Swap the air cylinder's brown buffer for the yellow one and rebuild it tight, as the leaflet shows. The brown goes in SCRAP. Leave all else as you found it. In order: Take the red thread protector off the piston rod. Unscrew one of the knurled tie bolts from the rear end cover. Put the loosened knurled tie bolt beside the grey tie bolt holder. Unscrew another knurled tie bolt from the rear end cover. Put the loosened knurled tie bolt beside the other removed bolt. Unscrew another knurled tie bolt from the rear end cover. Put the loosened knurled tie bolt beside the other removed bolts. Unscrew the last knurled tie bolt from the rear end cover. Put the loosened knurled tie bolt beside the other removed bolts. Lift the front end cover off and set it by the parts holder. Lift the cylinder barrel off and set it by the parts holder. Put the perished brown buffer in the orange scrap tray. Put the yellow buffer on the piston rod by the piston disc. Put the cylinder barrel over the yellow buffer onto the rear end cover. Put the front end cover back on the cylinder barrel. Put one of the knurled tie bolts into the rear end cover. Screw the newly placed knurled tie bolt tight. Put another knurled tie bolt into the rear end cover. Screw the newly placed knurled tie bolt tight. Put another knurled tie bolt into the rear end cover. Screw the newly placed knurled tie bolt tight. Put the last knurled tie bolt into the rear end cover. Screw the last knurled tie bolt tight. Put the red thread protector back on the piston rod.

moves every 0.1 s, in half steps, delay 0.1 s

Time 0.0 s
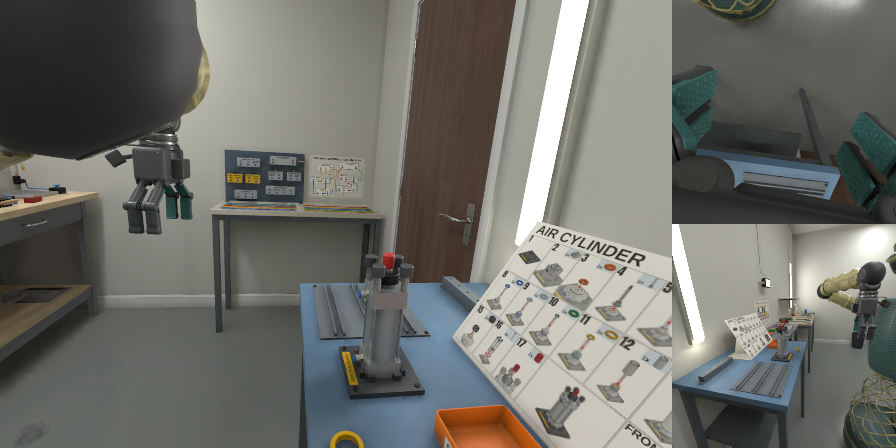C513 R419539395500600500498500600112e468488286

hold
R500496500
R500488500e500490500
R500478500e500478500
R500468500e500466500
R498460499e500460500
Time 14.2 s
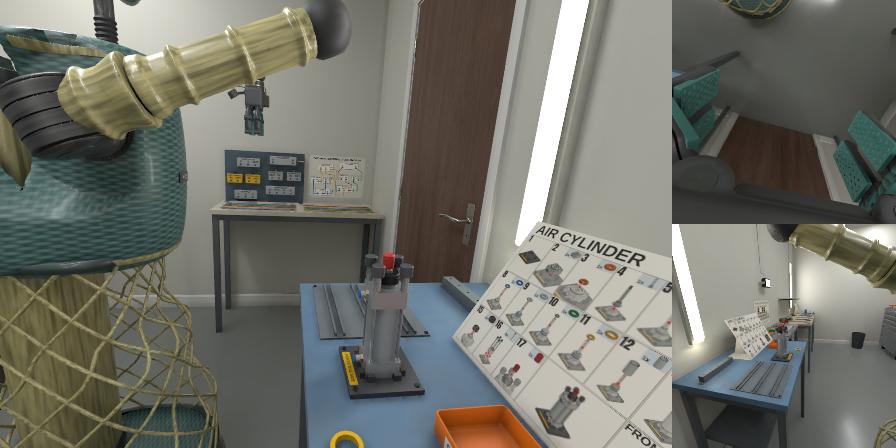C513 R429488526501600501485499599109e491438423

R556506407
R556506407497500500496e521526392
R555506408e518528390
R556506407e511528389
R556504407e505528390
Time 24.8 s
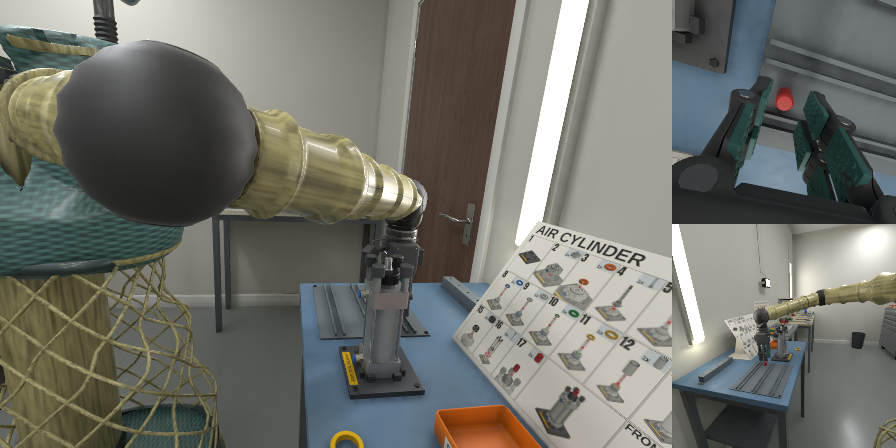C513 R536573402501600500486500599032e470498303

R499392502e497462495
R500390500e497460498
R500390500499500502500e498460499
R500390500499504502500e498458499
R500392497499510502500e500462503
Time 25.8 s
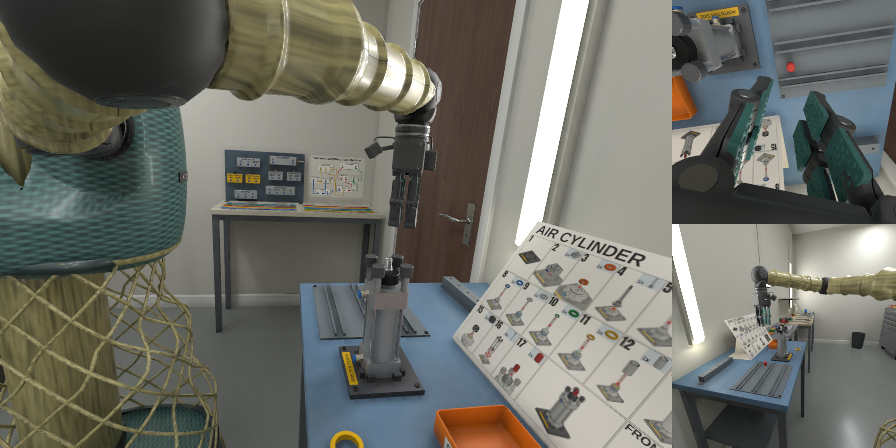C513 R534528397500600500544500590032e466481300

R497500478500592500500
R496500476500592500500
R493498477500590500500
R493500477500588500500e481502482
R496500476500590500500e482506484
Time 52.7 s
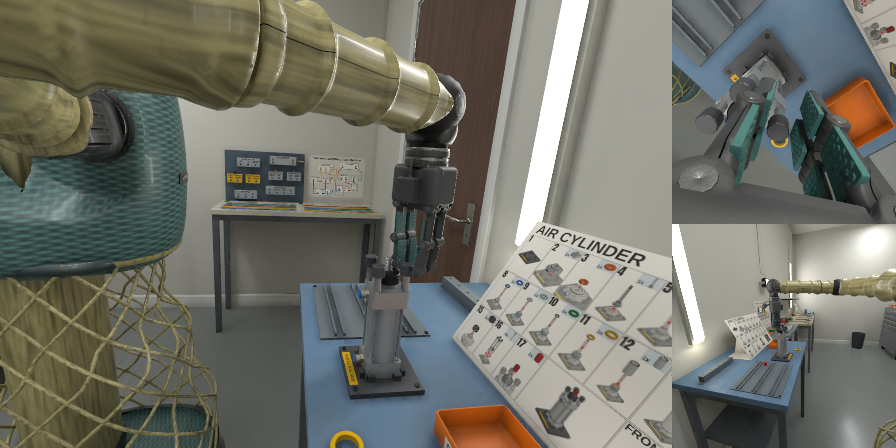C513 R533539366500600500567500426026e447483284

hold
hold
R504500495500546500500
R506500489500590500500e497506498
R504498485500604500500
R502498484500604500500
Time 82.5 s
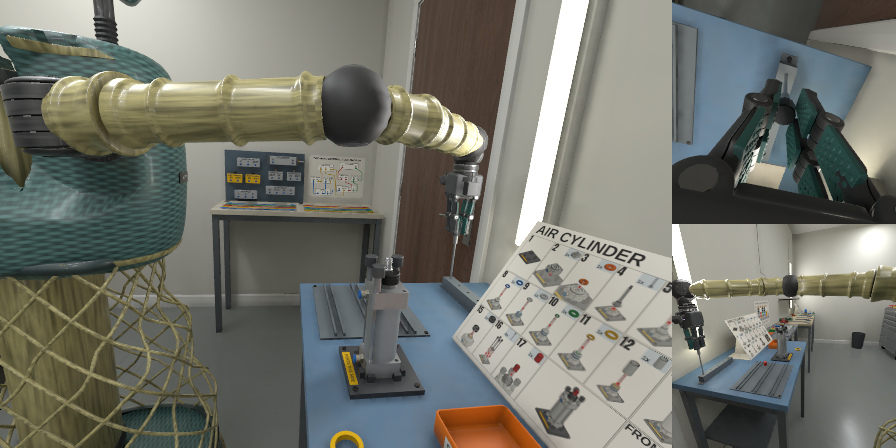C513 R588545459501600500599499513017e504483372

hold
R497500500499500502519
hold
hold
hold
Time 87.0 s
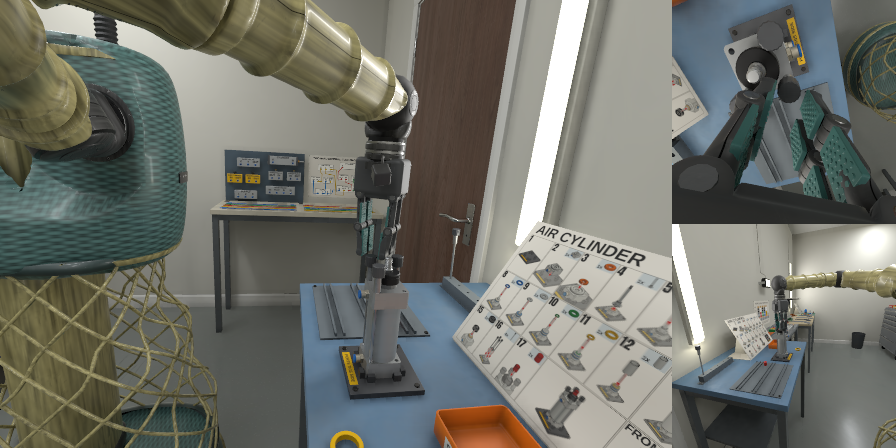C513 R519538377500600500411499545026e444470284

R499508502498500499486
hold
hold
hold
R499502502500492500500
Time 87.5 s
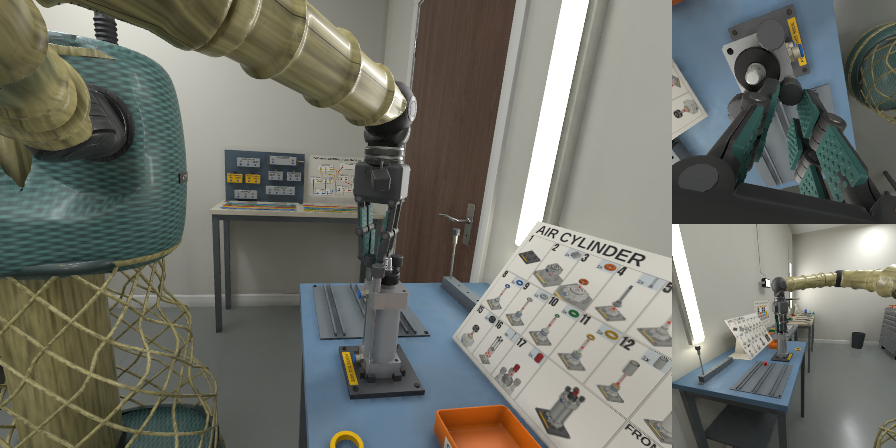C513 R519540377500600500411500545019e445469285

R493502502500456500490
R488502503501418498500
R484502500501400498500
R484502498500396500500
R485502496500396500500
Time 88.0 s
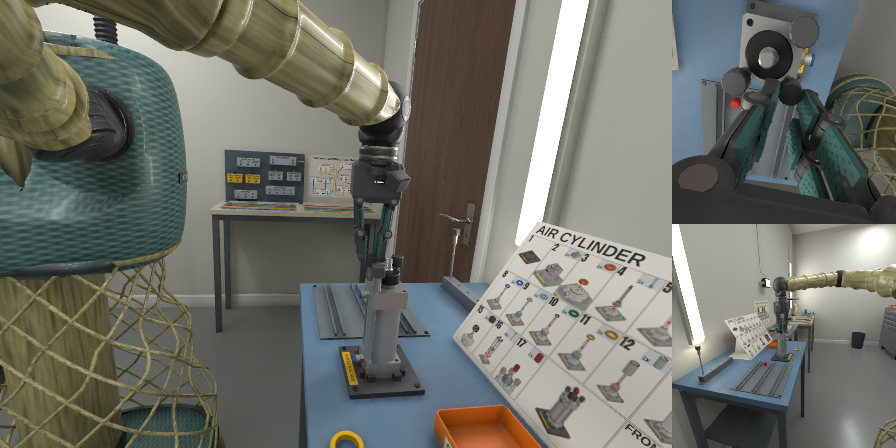C513 R516540378500600500403500477019e443469284

R486502492500398500500
R489502489500398500500e486516489
R491502488500398500500e487516490
R493502487500400500500e486514489
R497502485500400500500
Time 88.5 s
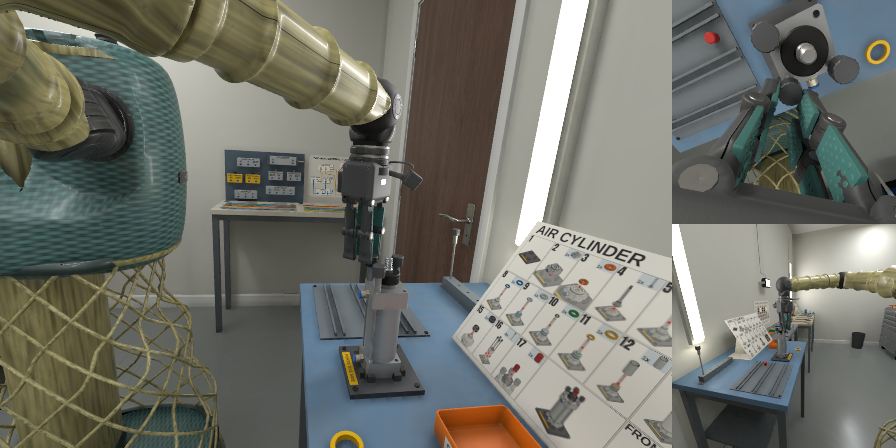C513 R513540375500600500454500411019e440472281

R500502484499400502500
R503502487499402502500
R506502487500402500500
R507502488500404500500
R506502492500428500500
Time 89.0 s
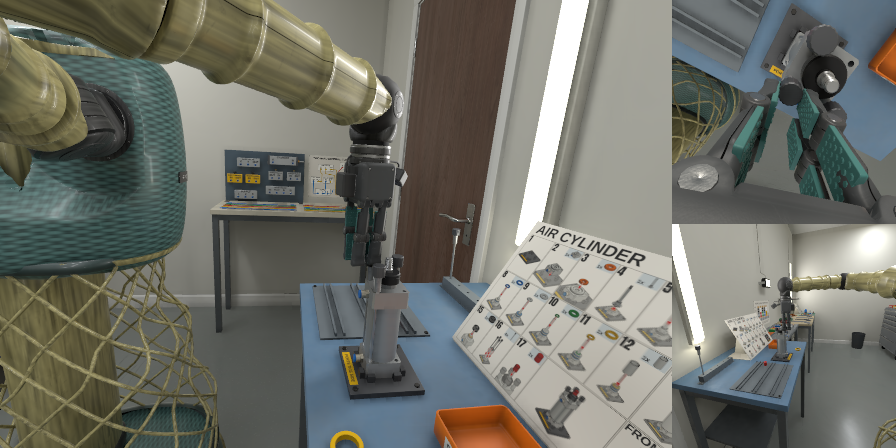C513 R513540371500600500551500414019e437474279

R505502497500458500510
R503502500500480500506
hold
hold
R499498502500504500500
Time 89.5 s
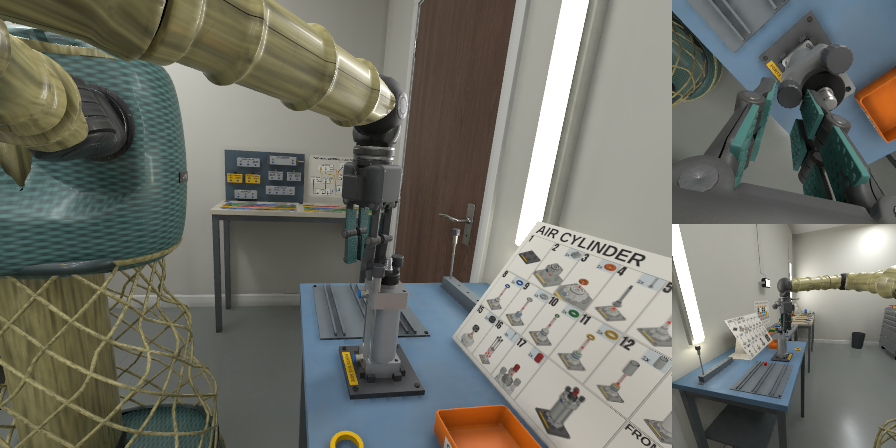C513 R514540370500600500567500426025e437474279

R495498506500538500500e503504502
R493498512500576500500e505502504
R493500515500594500500e508498506
R495498516500596500500e511494509
R498500516500598500500e513492510
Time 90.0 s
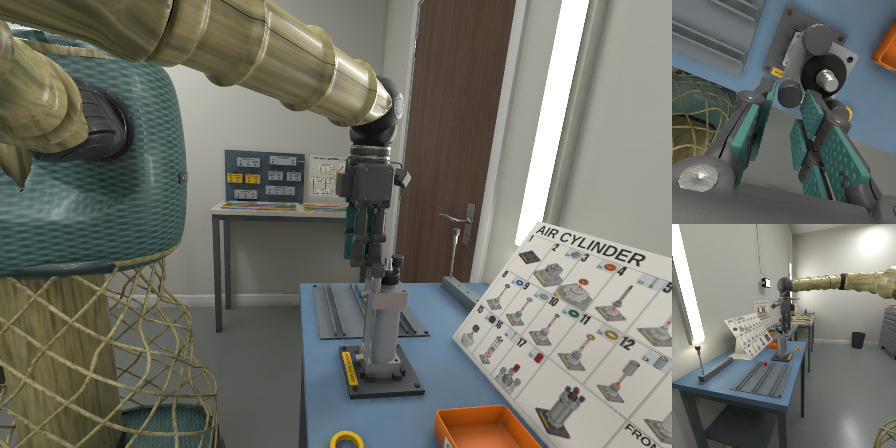C513 R512540373500600500517500401025e437474279

R502500517500598500500e511494506
R503500515500598500500
R507498513500598500500
R510498513500602500500
R511498511500602500500
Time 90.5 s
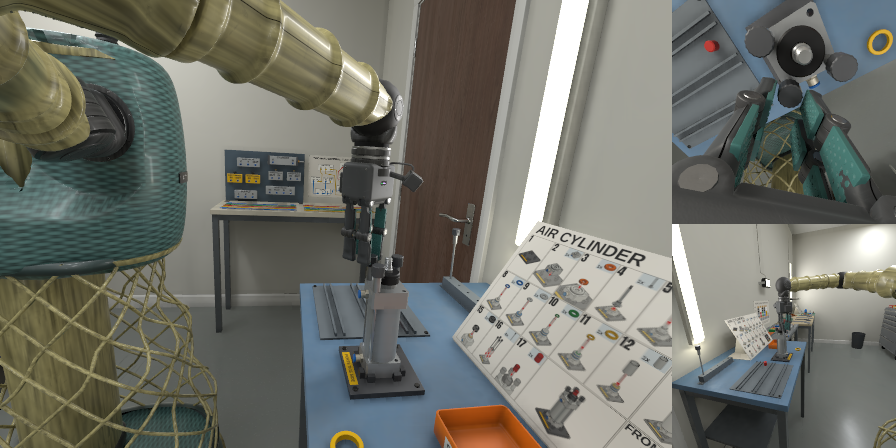C513 R514540376500600500431500428025e440472282

R514500508500602500500e514494511
R513500506500602500500e511500506
R514500501500602500500
R516500500500600500500
R510498500498576499500
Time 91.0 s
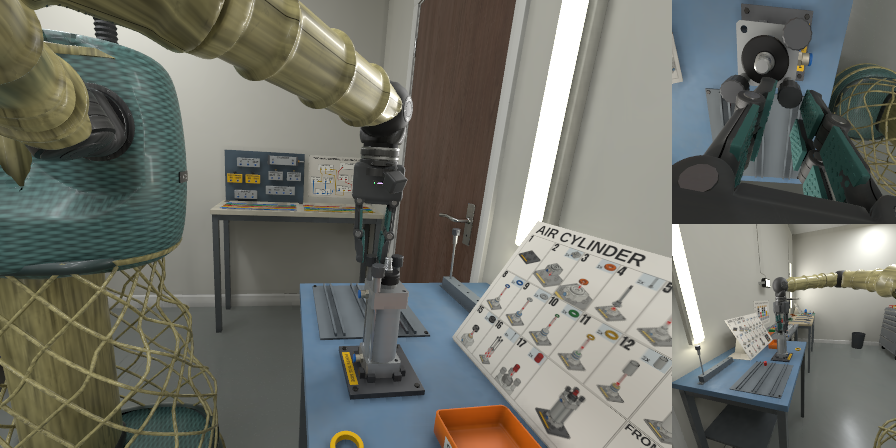C513 R518540377500600501401500516025e444470284

R504498501498544499486
R502500501500520500500
R500500500
hold
hold
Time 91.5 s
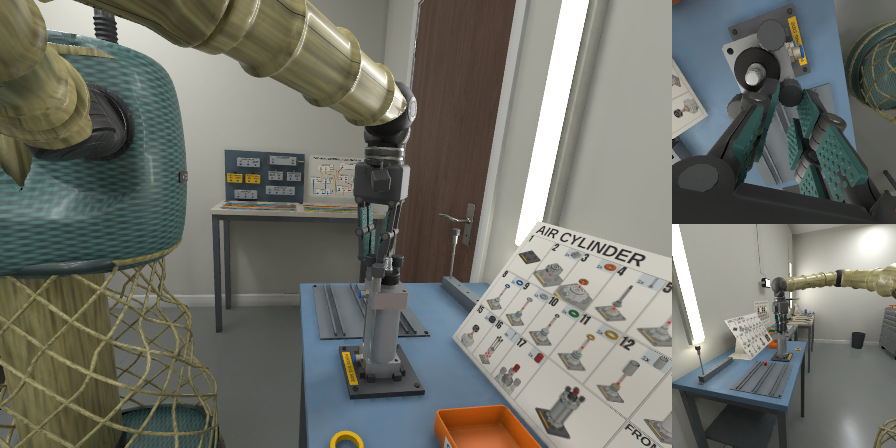C513 R519540377500600500411500545019e444468285

hold
R493500502500458500500
R486500504500414500500
R483500502500398500500e494512495
R484500498500398500500e491514493
R485500496500398500500e489510491
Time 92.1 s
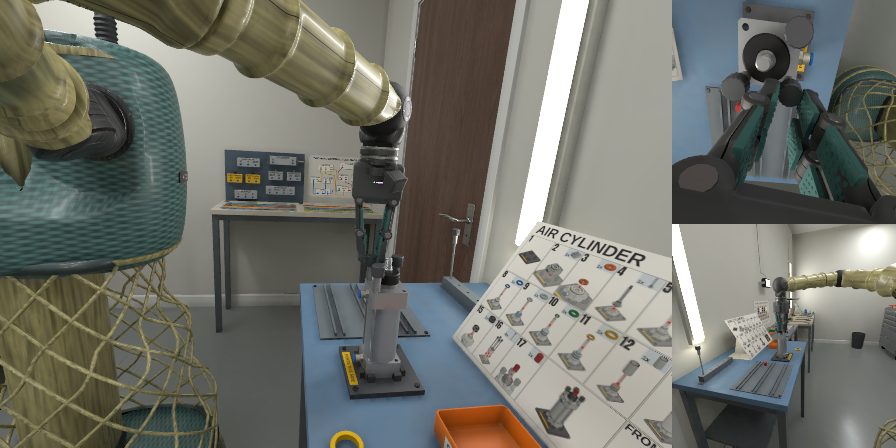C513 R517540378500600500400500495019e443469284

R486500492500398500500e487510490
R487500490500398500500e486512489
R491500488500400500500
R493500487500402500500
R496500486500402500500
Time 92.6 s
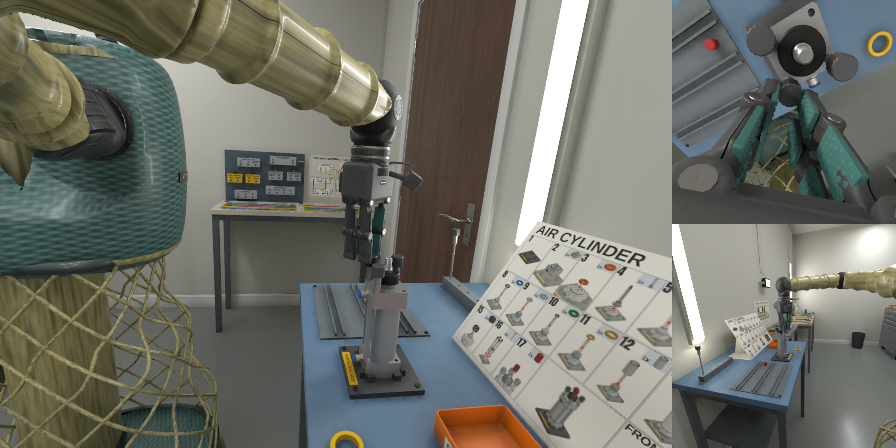C513 R513540376500600500447500415019e440472281

R498498486499404502500
R501498486500404500500
R506500487500402500500e492512494
R507500488500404500500
R506500492500430500500
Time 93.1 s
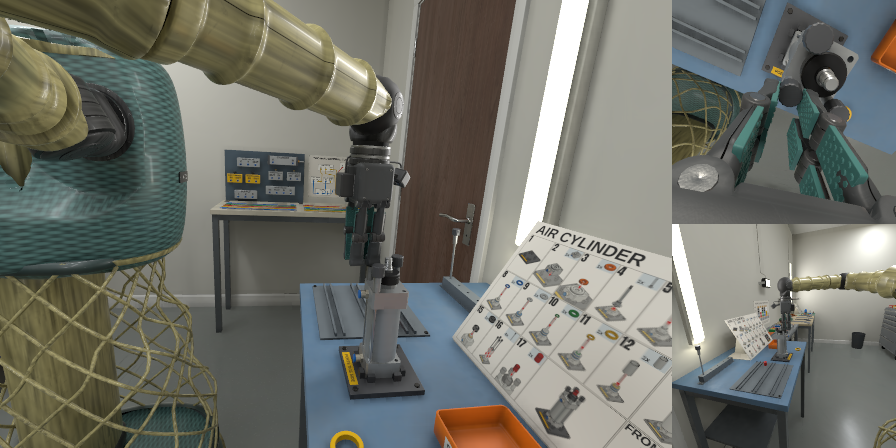C513 R513540371500600500544500410019e437474279

R504500495500460500510
R501500498500482500506
hold
hold
R499498502500506500500
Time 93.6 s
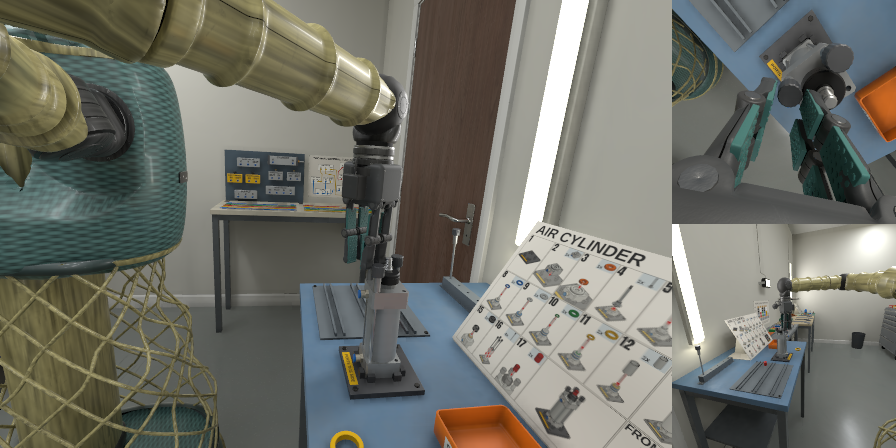C513 R513540370500600500567500426026e437475279

R497498508498538499500
R492500514498576499500
R492500517500594500500
R496498515500596500500
R500498516500598500500e511498506
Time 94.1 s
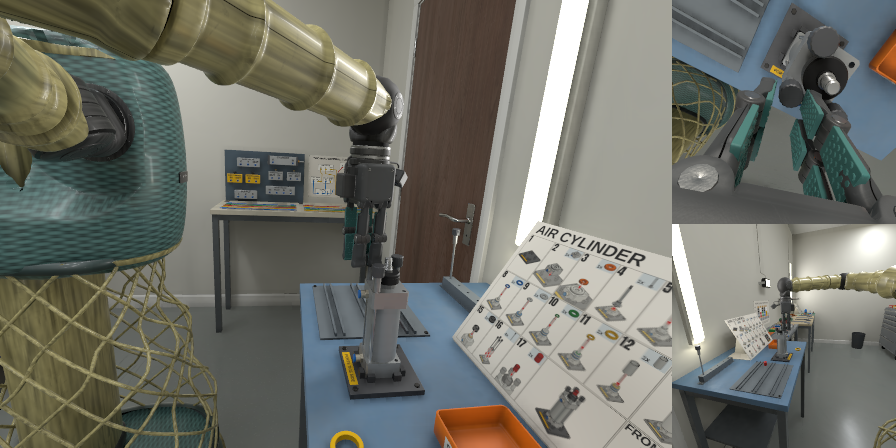C513 R512540372500600500526500403026e437473280

R502500517500600500500
R503500515500598500500
R506498515500598500500
R509498515500600500500
R511500511498602499500e514496508
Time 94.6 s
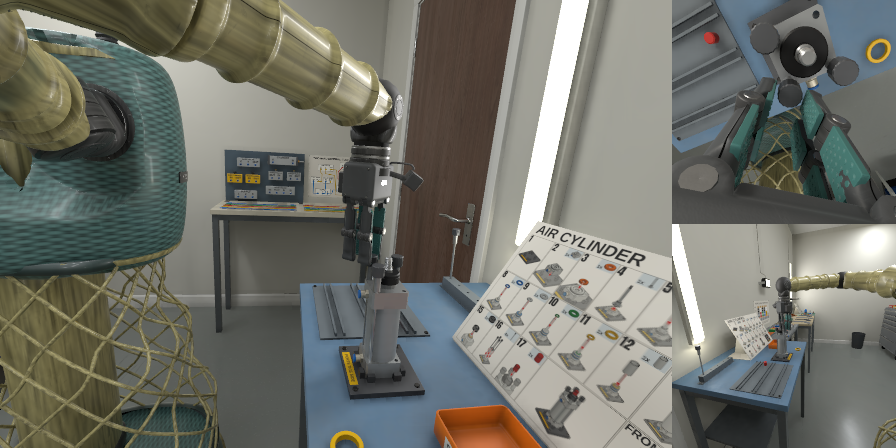C513 R513540376500600500438500422026e441471282

R514500508498602499500
R515500504500602500500
R514498501500602500500
R514498501500600500500
R510500500500576500500
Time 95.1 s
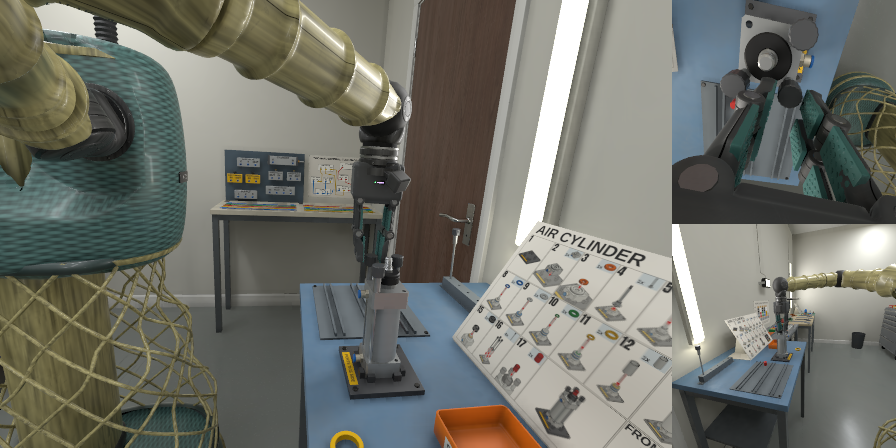C513 R517540378500600500400500507026e444469284

R506500499498544499486
R503498500498520499500
hold
R499498502
R499498502500498500500
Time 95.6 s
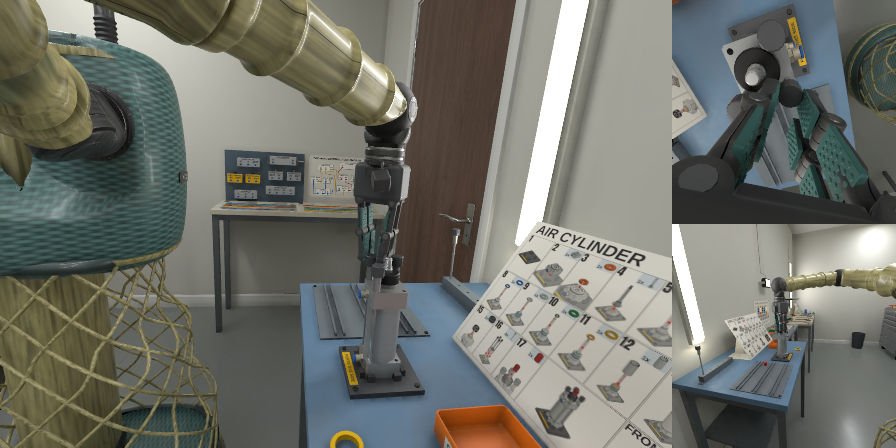C513 R519540377500600500411500545019e445468285

R493498502500466500500
R488498503500424500500
R485498503500402500500e490512490
R484498500500400500500e489514489
R485498496502398501500e489510491
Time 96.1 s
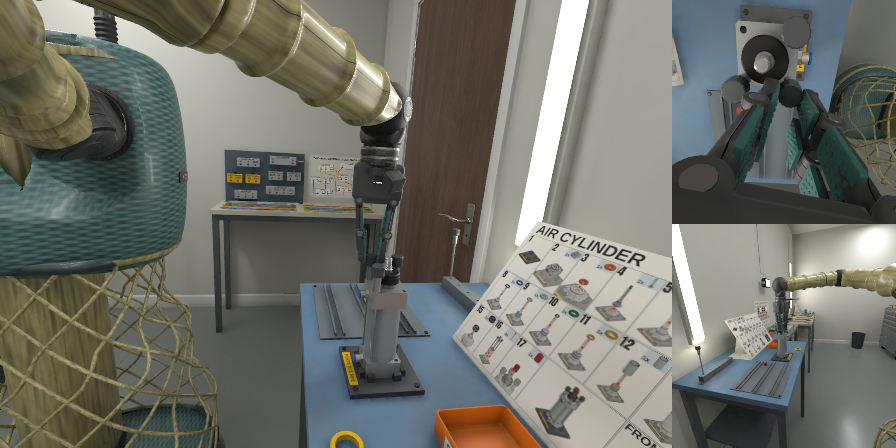C513 R516540378500600500401500490019e443470284

R487498494502398501500e486510489
R486498492500398500500
R490498490500400500500
R491498488500400500500
R494498488500402500500
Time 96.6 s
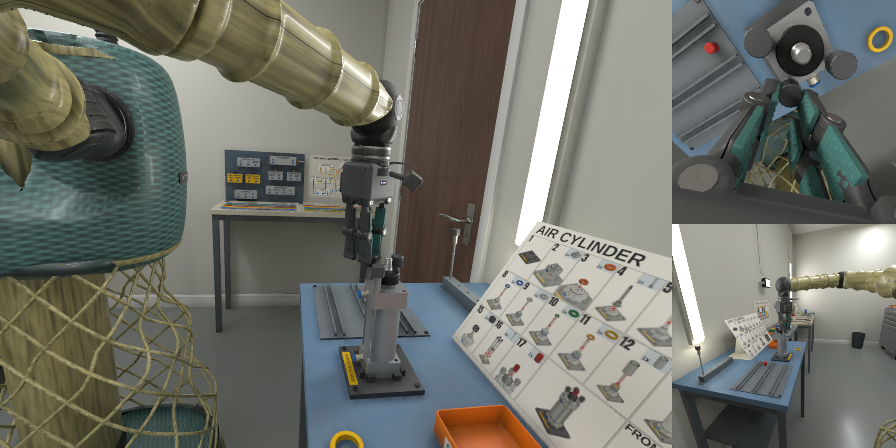C513 R513540376500600500444500417019e440471282

R498498486500402500500
R501498486500402500500e489512491
R503498487500404500500e492512494
R506498487500402500500e494508495
R505498491500424500500
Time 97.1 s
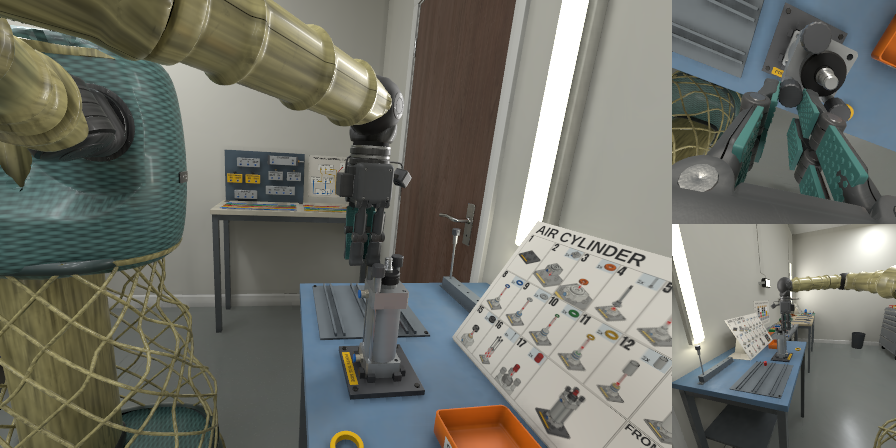C513 R513540372500600500533500405019e437474279

R504498495500454500510
R501498498500478500506
hold
hold
hold
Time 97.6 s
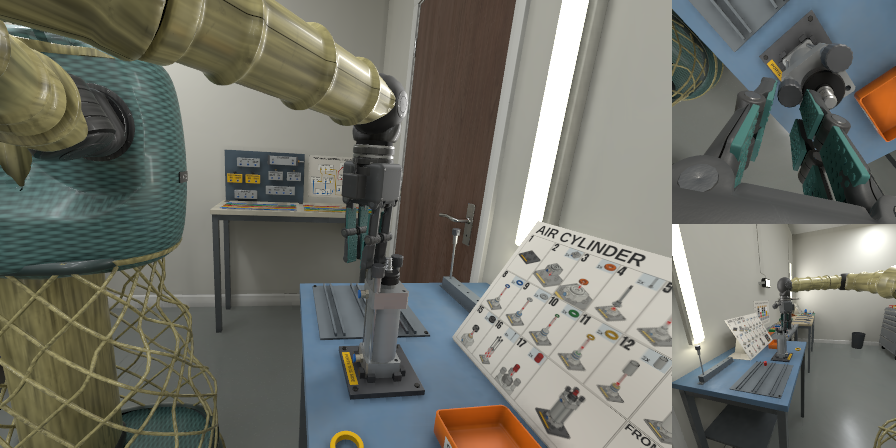C513 R513540370500600500567500426026e437474279

hold
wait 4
R495498509500542500500
R490498515500582500500
R492500517498596499500
R495500516498598499500
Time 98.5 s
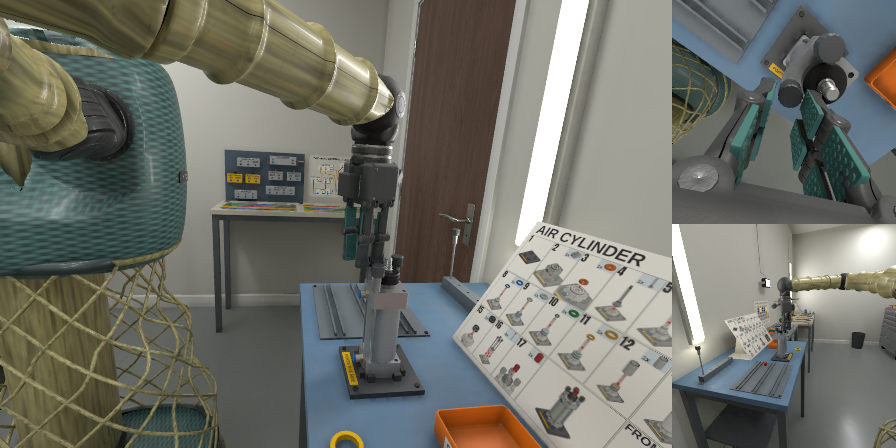C513 R512540372500600500542500409026e437473279

R499498517500598500500e511498506
R503498515500598500500
R506500515500600500500
R507500513500600500500
R509498512500600500500
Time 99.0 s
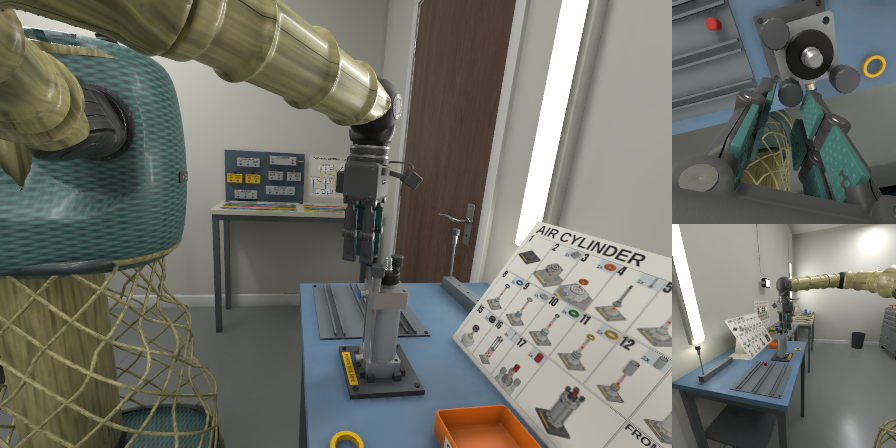C513 R513540376500600500451500413026e440471281

R511498511500602500500e514492511
R514500508500602500500e511498506
R513500506500602500500
R514500501498602499500
R514500501498598499500
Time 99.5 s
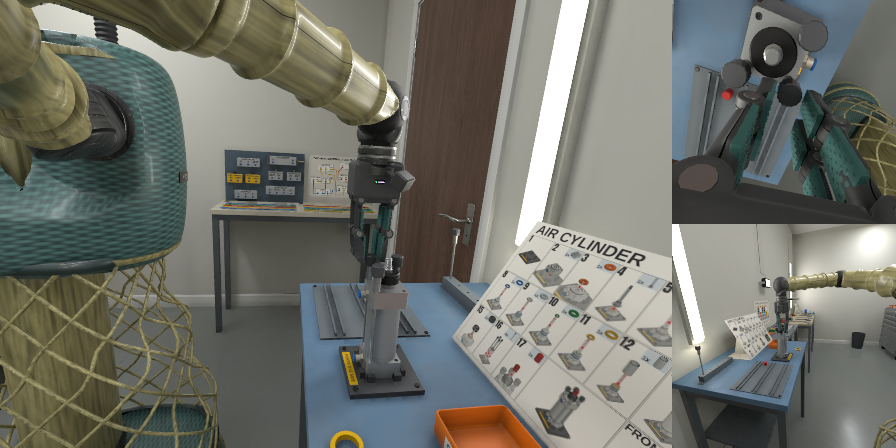C513 R516540378499600500400500490026e443469284

R510498500500572500500
R506498499500542500486
R501500498500518500500
hold
R499498502500500500500
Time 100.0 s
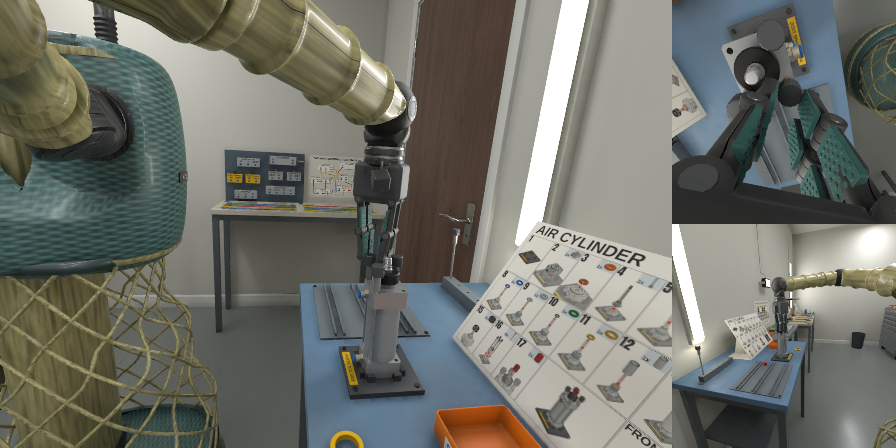C513 R519540377500600500411500545020e444467285

R498498503500496500500
R492498504500462500500
R486498504500420500500
R485498503500402500500
R483498499500398500500
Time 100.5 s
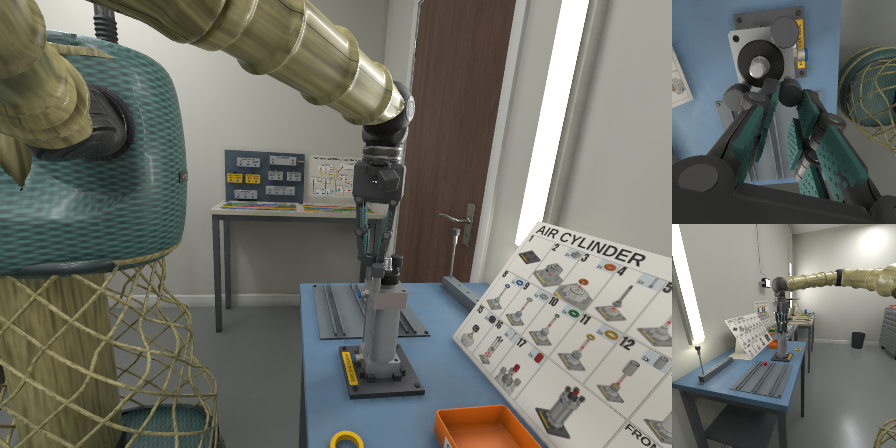C513 R517540378500600500400500507019e444468284

R484498498500398500500
R485498493500398500500e487514490
R486498492500400500500e486516489
R490498490500400500500e486514489
R491498488502402501500
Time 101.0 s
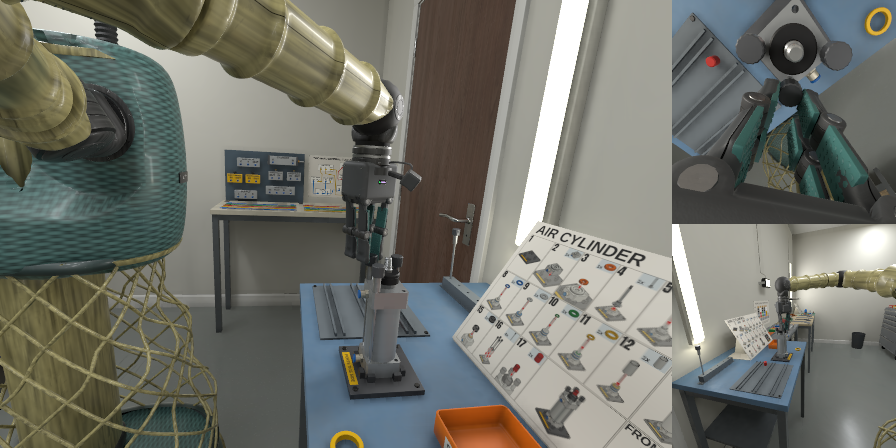C513 R513540376500600500437500422019e440471282

R496498486502402501500
R498498486500402500500
R501498486500402500500
R503498487500402500500
R506498489500404500500
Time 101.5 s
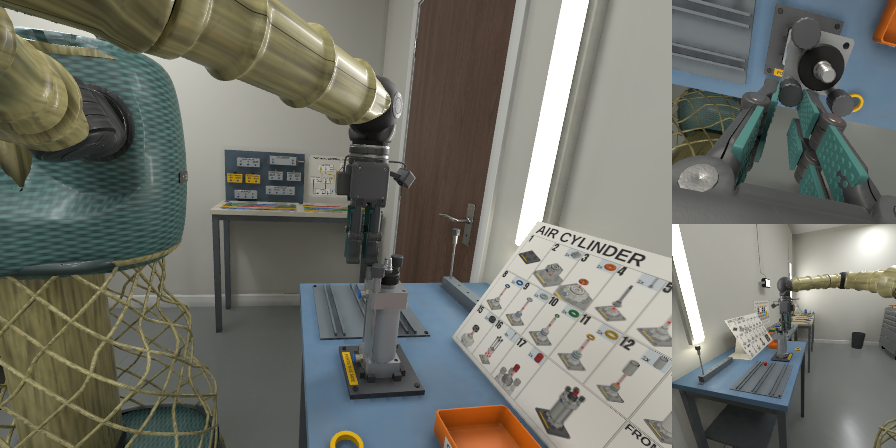C513 R512540373500600500516500401019e437472280

R506498492500428500500
R504498495500458500510
R501500498500480500506
hold
hold
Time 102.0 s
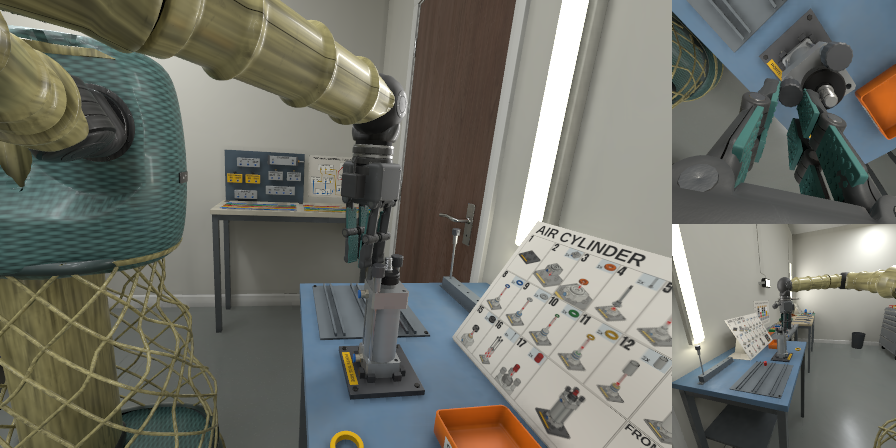C513 R513540370500600500567500426019e436473279

R500498503
Re501510498
R499500502500502500500
R495502506500534500500
R493498512500572500500
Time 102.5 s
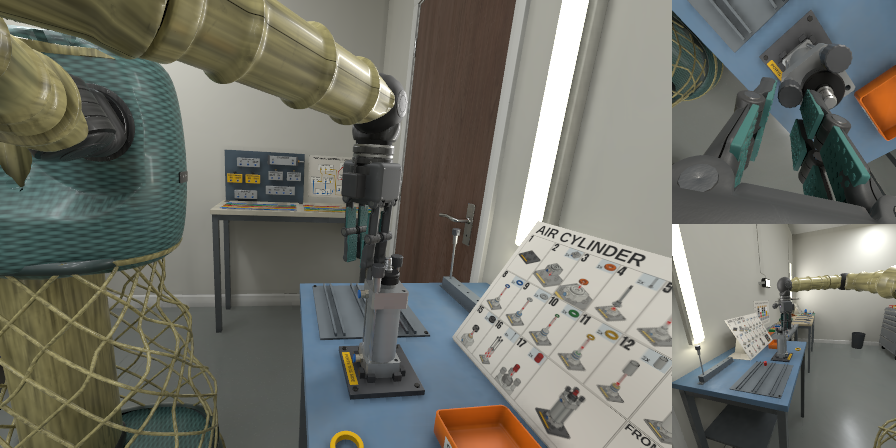C513 R513540370500600500567500425026e437474279

R493498515500592500500
R495498516500598500500
R498500516500598500500
R500500516500598500500
R503500515500598500500
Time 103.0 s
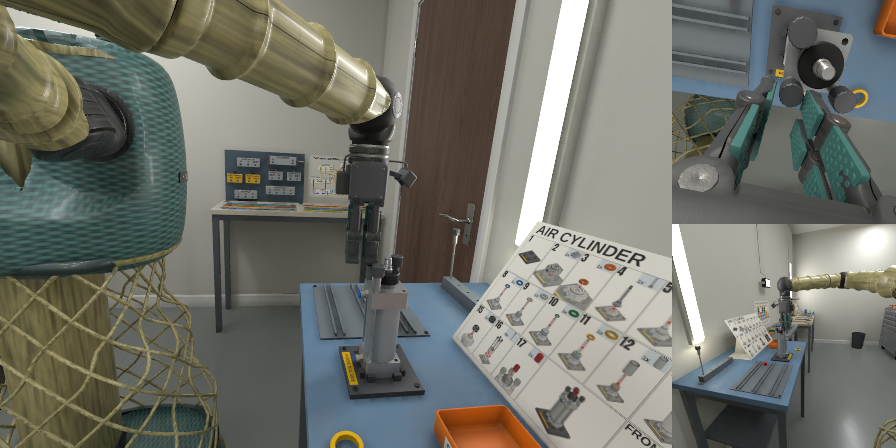C513 R512539374500600500491500400026e438471280

R507498513498598499500e514496508
R510498513498600499500
R511500511500602500500
R513500510500602500500
R515498507500602500500
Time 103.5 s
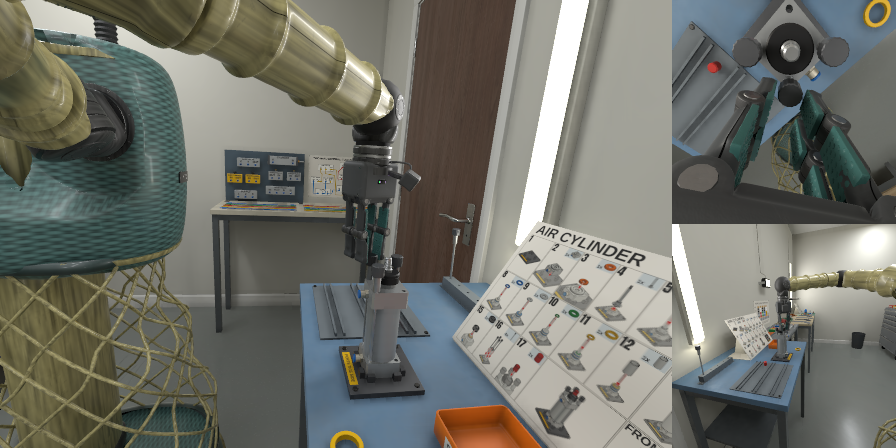C513 R514540377500600500414500450026e442469283

R515498504500602500500e509494507
R514500501500602500500e508498506
R511500499500578500500e505498504
R507498498498548499486e500496500
R501498498498522499500
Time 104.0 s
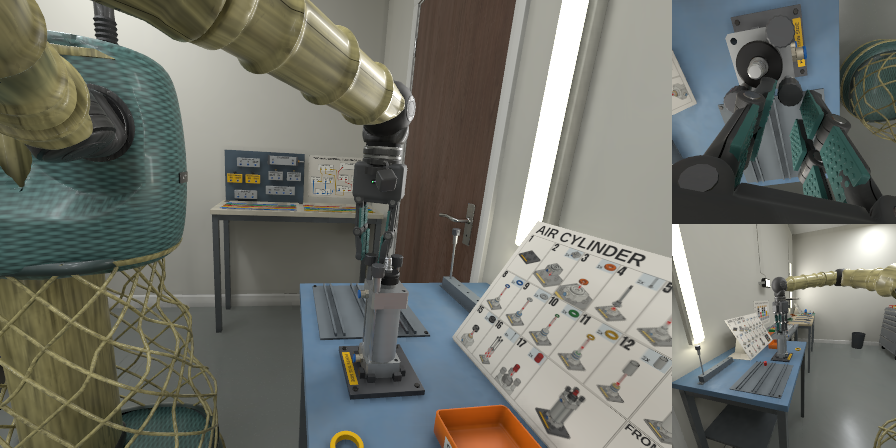C513 R518539378500600500408500540025e444467285

hold
hold
R499500502500500500500
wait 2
R492500504500456500500
R486498504500414500500
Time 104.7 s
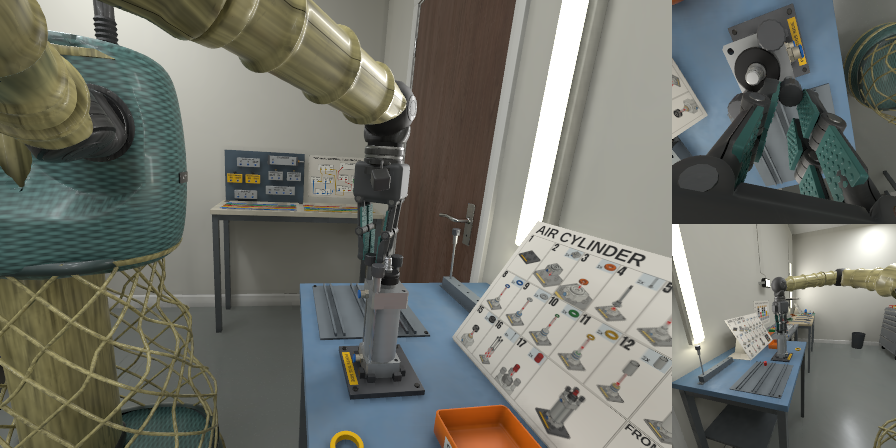C513 R519539378500600500409500541019e444467285

R483498502500400500500
R483498499500398500500e490516490
R484498498500398500500
R487498494502398501500
R488498493502398501500
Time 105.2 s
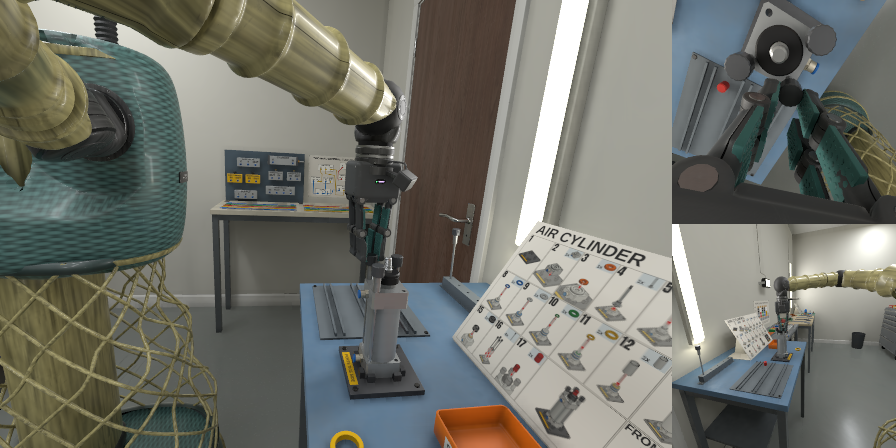C513 R514539377500600500414500450019e442469283

R490498490500400500500
R491500488500402500500
R496498486500402500500
R498498486500402500500e489516491
R500498487500402500500
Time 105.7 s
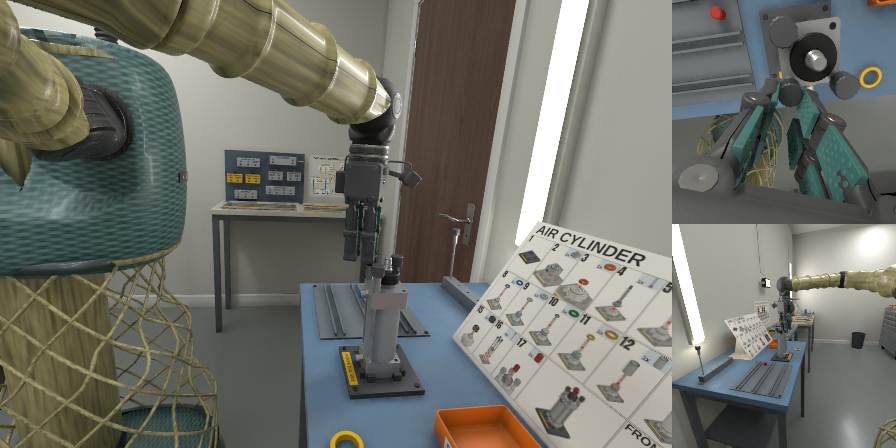C513 R512539374500600500481500402019e438471281

R504500488500402500500
R506500489500406500500
R505500494500432500500
R504500498500460500510
R502500501500482500506
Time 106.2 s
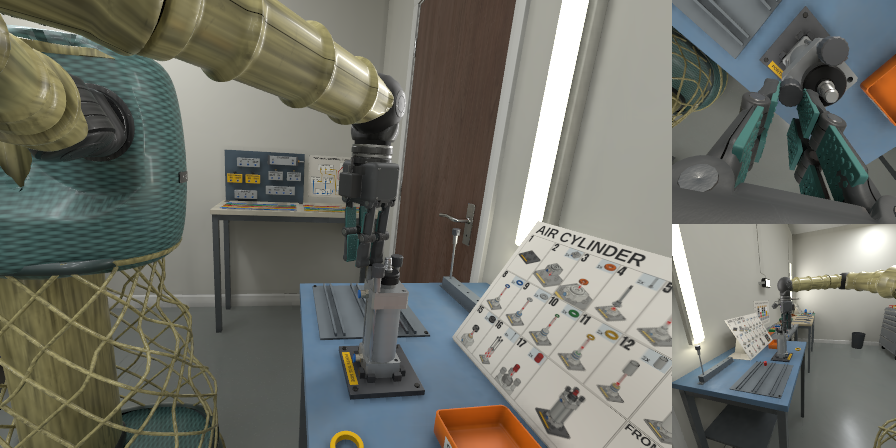C513 R513539371500600500561500421019e437473279

R500500503500494500500
hold
R499498502500506500500
R495498506500538500500
R493500512500576500500
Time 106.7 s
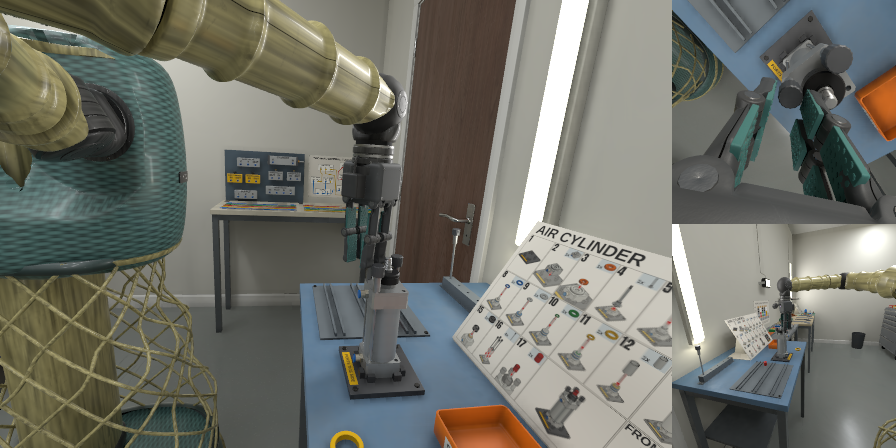C513 R513539371500600500566500425026e437473279

R492500517500594500500
R495498516498596499500e508500503
R498498516498596499500
R503500515500600500500
R506500515500598500500
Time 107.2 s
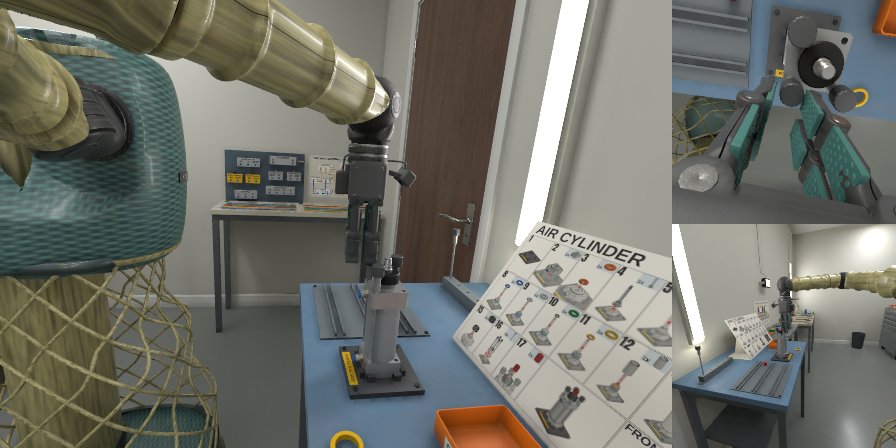C513 R512539374500600500489500401026e438472280

R506500515500598500500
R507498513500602500500
R511498511500602500500e511494506
R514500508500602500500e513494510
R515500504500600500500e509494507
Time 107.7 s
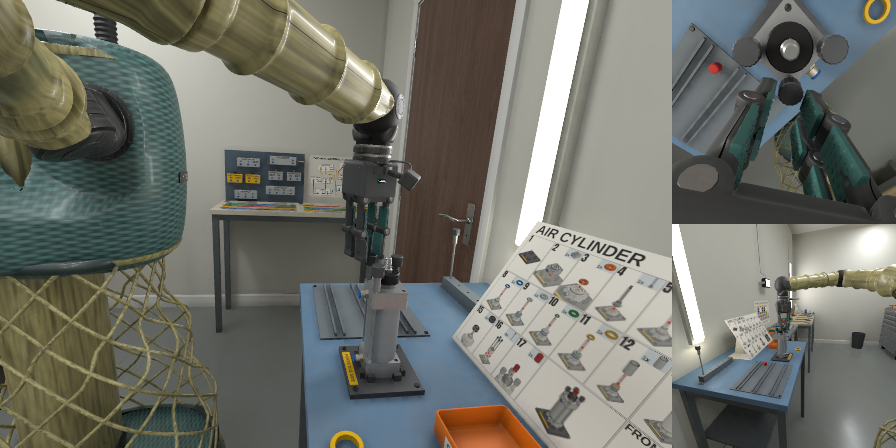C513 R515539378500600500408500460026e443468284

R516498502498602499500e509492507
R514500501498600499500e508492506
R510500500500576500500
R504498498500544500486
R501498498500520500500
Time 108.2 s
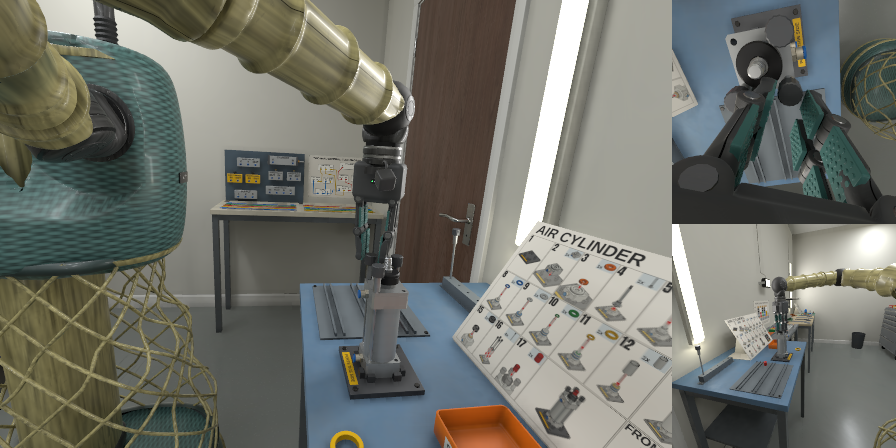C513 R518540378500600500407500537026e444467285

hold
hold
R498498503500496500500
R492498504500466500500
R488498506500424500500
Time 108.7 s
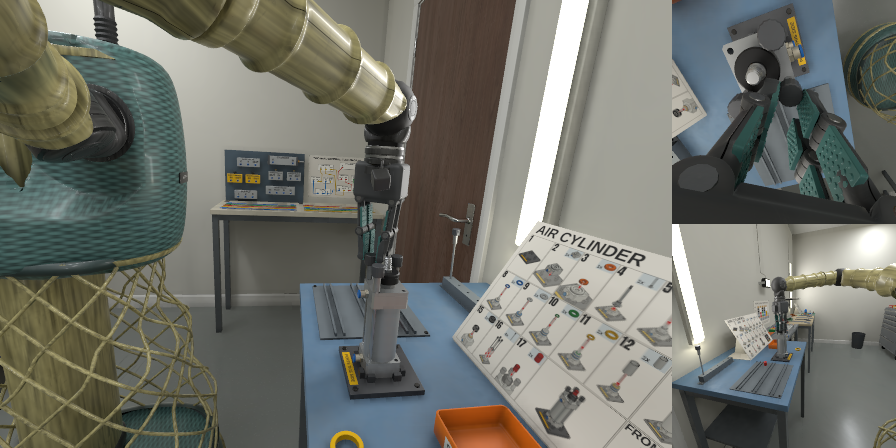C513 R519539377500600500410500544019e444467285

R485498503500402500500
R484498500500398500500
R484498498500398500500
R485498493500398500500e487514490
R486498492500398500500e487514490
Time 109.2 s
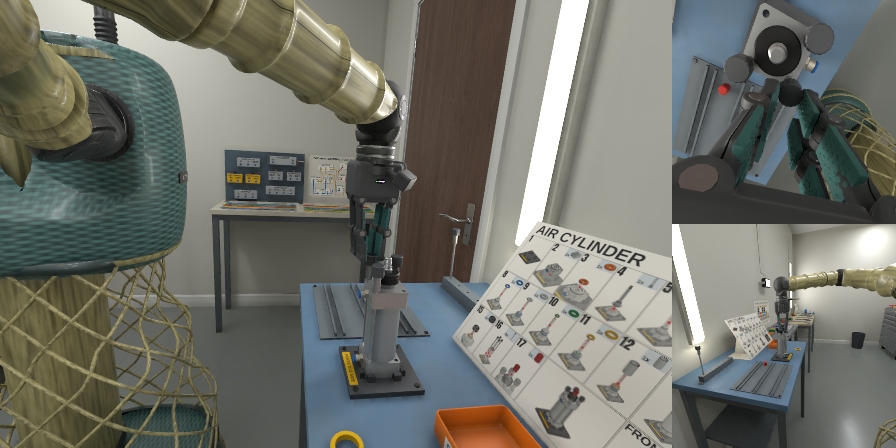C513 R515539378500600500408500462019e442468284

R490498490502400501500e486512489
R491498488502400501500e486514489
R494498488500402500500
R498498486500402500500
R500498487500402500500
